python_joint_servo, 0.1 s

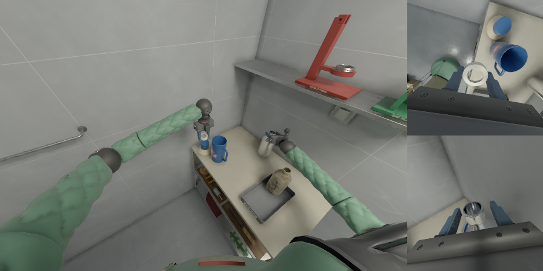R joints -2 47 -2 94 7 -20 -138, 795 -670 226, 94 -15 -29, -16 -99 0, 66. L joints 61 12 -69 92 61 -103 93, 743 -138 338, 0 0 -100, 36 -93 0, 50. Torso joints 930. Base. Camera 145 -23 914, 72 -14 -68, -19 -98 0
right.servo_j([-0.043, 0.828, -0.033, 1.632, 0.117, -0.344, -2.404])
right.gripper.move(0.066)
left.servo_j([1.069, 0.210, -1.210, 1.608, 1.070, -1.799, 1.620])
left.gripper.move(0.050)
torso.move(0.930)
base.move(0.000, 0.000, 0.000)

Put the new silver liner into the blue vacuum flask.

right.servo_j([-0.042, 0.833, -0.037, 1.630, 0.122, -0.340, -2.403])
left.servo_j([1.069, 0.210, -1.210, 1.607, 1.070, -1.799, 1.619])
left.gripper.move(0.046)
